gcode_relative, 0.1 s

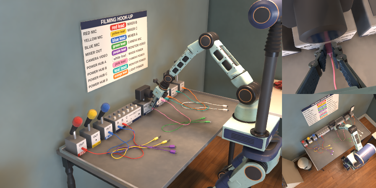R 675 -5 59, 50 0 -87, 0 -100 0, 16. Base. Camera -370 1453 899, 57 -73 -39, -79 -61 -3

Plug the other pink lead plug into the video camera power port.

G91 G1 X0.0 Y0.0 Z0.0 A0.0 B0.0 C0.0 S31.9
